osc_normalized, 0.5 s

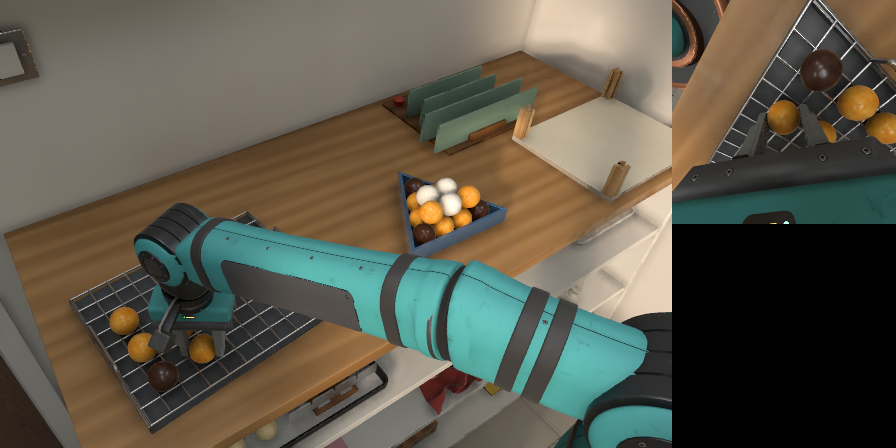R 498 242 45, 0 0 -100, 51 86 0, 42. Camera -27 336 781, 62 -38 -69, -51 -86 2

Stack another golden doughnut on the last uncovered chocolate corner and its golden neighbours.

[0.151, -0.590, 0.267, 0.003, 0.003, 0.131, 0.24]
